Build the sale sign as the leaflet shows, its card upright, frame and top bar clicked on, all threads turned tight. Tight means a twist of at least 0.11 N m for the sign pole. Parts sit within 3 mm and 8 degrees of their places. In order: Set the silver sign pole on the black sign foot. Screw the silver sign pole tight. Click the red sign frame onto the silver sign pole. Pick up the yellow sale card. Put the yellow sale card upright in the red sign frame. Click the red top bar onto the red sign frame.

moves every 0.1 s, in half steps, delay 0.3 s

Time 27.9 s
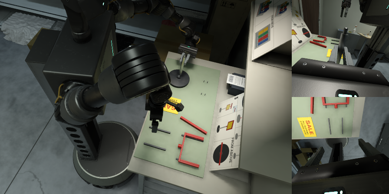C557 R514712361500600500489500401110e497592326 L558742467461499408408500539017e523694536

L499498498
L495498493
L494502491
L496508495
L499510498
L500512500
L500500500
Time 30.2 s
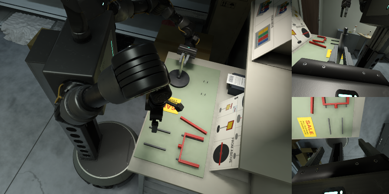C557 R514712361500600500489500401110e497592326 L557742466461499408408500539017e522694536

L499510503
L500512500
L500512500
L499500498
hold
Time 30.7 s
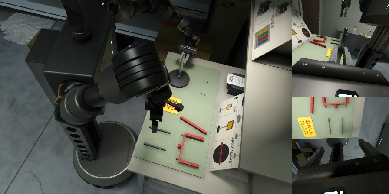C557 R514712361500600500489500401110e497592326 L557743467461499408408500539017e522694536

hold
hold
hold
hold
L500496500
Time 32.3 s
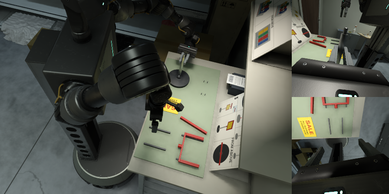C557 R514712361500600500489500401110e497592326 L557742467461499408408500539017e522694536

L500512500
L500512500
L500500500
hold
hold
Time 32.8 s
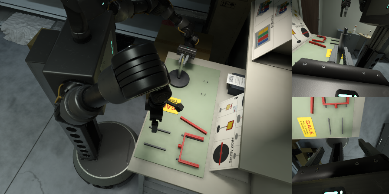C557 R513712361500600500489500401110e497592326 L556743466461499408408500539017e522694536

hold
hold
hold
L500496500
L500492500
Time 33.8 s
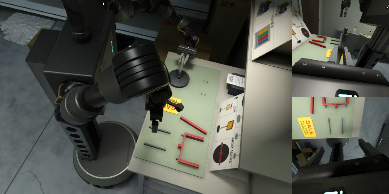C557 R514712361500600500489500401110e497592326 L556742466461499408408500539017e522694537

L501500502
L506500504
L509500505
L506502504
L503508501
L500512500
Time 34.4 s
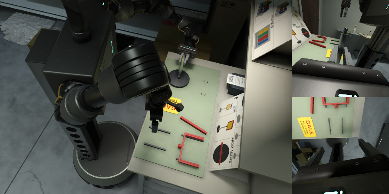C557 R514712361500600500489500401110e497592326 L557742466461499408408500539017e522694536

L500512500
L500500500
hold
hold
hold
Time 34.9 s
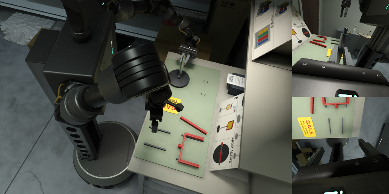C557 R513712361500600500489500401110e497592326 L558743467461499408408500539017e523694535

hold
hold
L500496500
L500492500
L500492500
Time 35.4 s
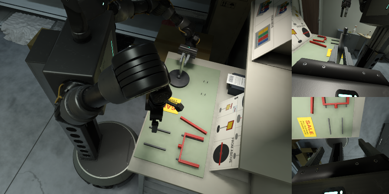C557 R514712361500600500489500401110e497592326 L558743467461499408408500539017e523694535

hold
hold
hold
hold
L497500499499500503500
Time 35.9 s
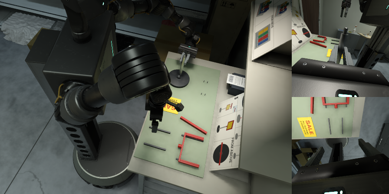C557 R514712361500600500489500401110e497592326 L558742467461499408408500539017e523694536

L495500498497500503500
L495500498494500502500
hold
L499500498498500501500
hold
hold
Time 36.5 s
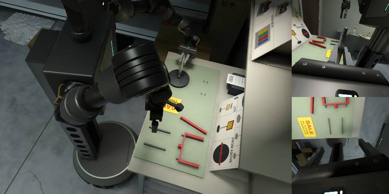C557 R514712361500600500489500401110e497592326 L557742467461496408408500539017e522695536

hold
L498498501
hold
L500502500
L500506500
L500510500
L500512500
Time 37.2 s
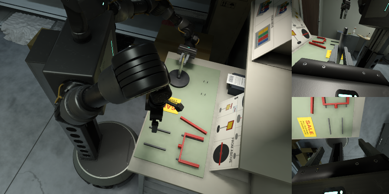C557 R514712361500600500489500401110e497592326 L557742467461496408408499539017e522695536

L499514498
L497512499
L498508501
L500500500
hold
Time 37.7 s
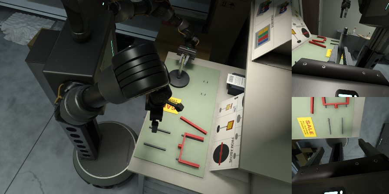C557 R514712361500600500489500401110e497592326 L557745467461496408408499539017e523697534

hold
hold
hold
hold
L500500500500500500510
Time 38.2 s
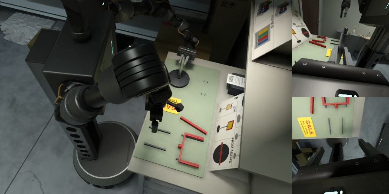C557 R514712361500600500489500401110e497592326 L557745467461496408408500539017e523697534

L500500500500500500509
hold
hold
L500498500500500500508
L499494498509500496500
L498488496526500489500
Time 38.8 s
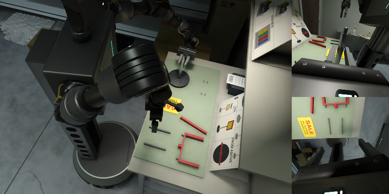C557 R514712361500600500489500401110e497592326 L557745467461496408408500539026e523697534

L497478493544500482500
L497472493559500476500
L498472494568500470500
L497478497572500469500
L498492501573500468500
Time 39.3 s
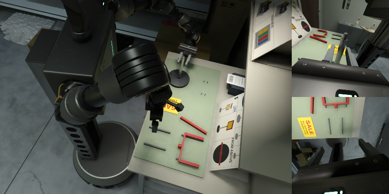C557 R514712361500600500489500401110e497592326 L557742466462518409408499539034e523687538

L502504506574502470500
L506512509574502470500
L506512510573502468500
L506508510572500469500
L505506511570500470500
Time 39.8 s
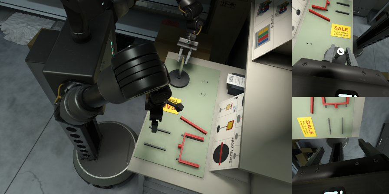C557 R513712361500600500489500401110e497592326 L556740466474575439408499538034e523660540

L504504509560500473500
L505502507548500480494
L504500505530474490500
L503500503516432496500
L499500503504398498500
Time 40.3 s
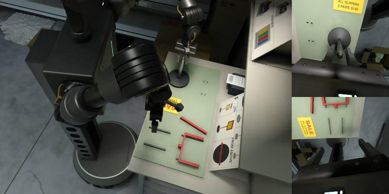C557 R513712361500600500489500401110e497592326 L557742468496599490408500538034e533644525

L498500501500386500500
L498500501498384501500e500510504
L499500498500384500500
L501500497500386500500
L499500498500386500500
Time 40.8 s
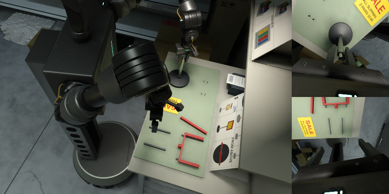C557 R514712361500600500489500401110e497592326 L558741469500600500404500471028e536644519

L500500500500384500500e501508502
L499500503500384500500
L500500500500384500500
L500500500500386500500
L500500500500386500500e500506504
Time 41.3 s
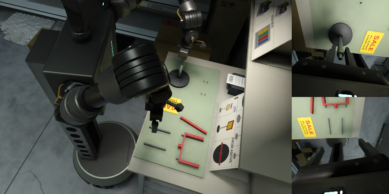C557 R514712361500600500489500401110e497592326 L558742469500600500471500404028e537646520

L500500500500384500500
L499500498500386500500
L499500498500384500500
L500500500500386500500e500498500
L500500500500386500500e500484494
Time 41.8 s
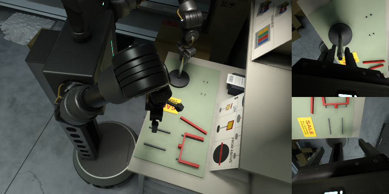C557 R514712361500600500489500401110e497592326 L558742469500600500564500423028e536649521

L500498500500386500500
L498498501500386500500
L498500501500386500500e500506504
L500502500500384500500
L500500500500384500500e500490496
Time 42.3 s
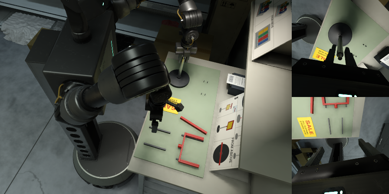C557 R514712361500600500489500401110e497592326 L558741469500600500599500511028e537648520

L500500500500386500472e499488498
L499498498500412500500
L499500498500454500500
hold
hold
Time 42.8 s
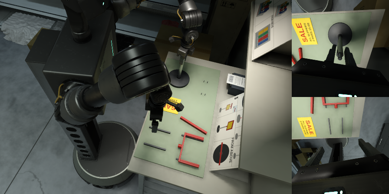C557 R514712361500600500489500401110e497592326 L558742469500600500547500588020e537648520

hold
L500500500500506500500
L500500500500544500500
L500500500500584500500e499492498
L500500500500608500500
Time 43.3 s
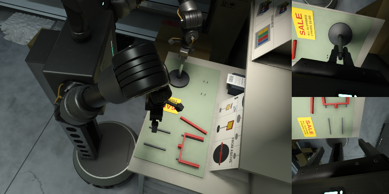C557 R514712361500600500489500401110e497592326 L558742469500600500537500593017e537649520

L500500500500612500500e500486494
L500500500500614500500
L500500500500614500500
L500500500500614500500e500486494
L500500500500614500500
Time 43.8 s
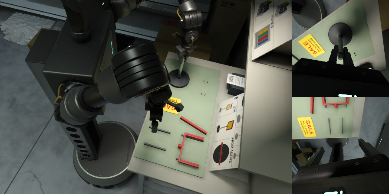C557 R513712361500600500489500401110e497592326 L558742469500600500591500542017e537647520

L500500500500612500500
L500498500500614500500
L501498502500614500500e500488494
L500498500500614500500
L500498500500614500500
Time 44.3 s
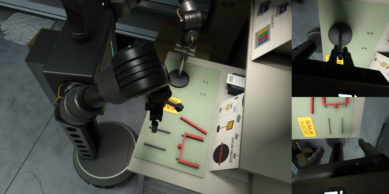C557 R514712361500600500489500401110e497592326 L558742469500600500586500449017e536644519

L500498500500614500500
L500498500500614500500e500502500
L500498500500614500500
L500498500500614500500
L500498500500614500500
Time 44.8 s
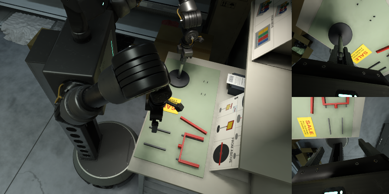C557 R514712361500600500489500401110e497592326 L558742469500600500506500400017e536642518

L500498500500614500500
L500498500500614500500e500506504
L500498500500614500500
L500498500500614500500
L500498500500614500500
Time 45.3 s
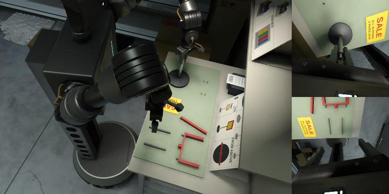C557 R514712361500600500489500401110e497592326 L558742469500600500420500440017e536642518

L500498500500614500500
L500498500500612500500e499500503
L500498500500614500500
L500498500500614500500
L500498500500606500500
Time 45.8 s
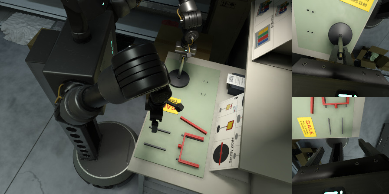C557 R514712361500600500489500401110e497592326 L558742469500600500405500533017e536642518

L500498500500570500500
hold
L500498500500506500500
hold
hold
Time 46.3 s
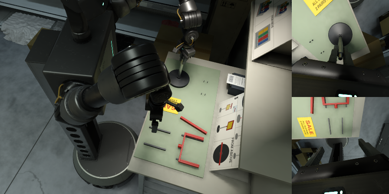C557 R514712361500600500489500401110e497592326 L558742469500600500457500590017e536642517

L500498500500500500510
L500498500500500500509
hold
hold
L498500501500474500500
L500500500500430500500
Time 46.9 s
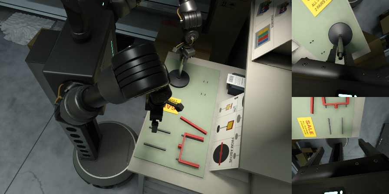C557 R514712361500600500489500401110e497592326 L558742469500600500458500591027e536642517

L500500500500396500500
L500500500500382500500
L498500501500382500500e500508504
L499500498500380500500
L499498498500380500500
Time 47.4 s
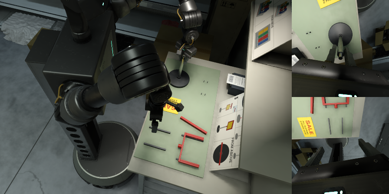C557 R514712361500600500489500401110e497592326 L558742469500600500426500567026e536643518

L500500500500380500500
L500500500500380500500e500508504
L500500500500380500500
L500498500500380500500
L498500501500380500500
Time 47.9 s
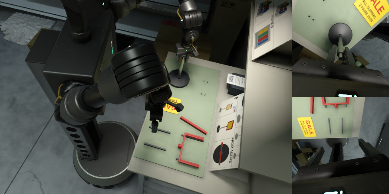C557 R514712361500600500489500401110e497592326 L558741469500600500404500471026e536646520

L498500501500380500500e501508502
L499500498500380500500
L501500497500380500500
L500500500500380500500e501508497
L498500501501380502500e499488498
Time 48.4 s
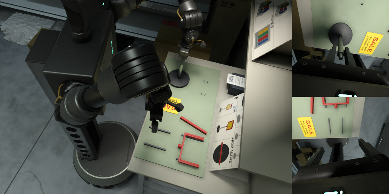C557 R514712361500600500489500401110e497592326 L558742469500600500476500403026e536649521

L500498500500380500500
L500500500500380500500e500494496
L500500500500380500500
L500500500500380500500
L500500500500378500500e501502497
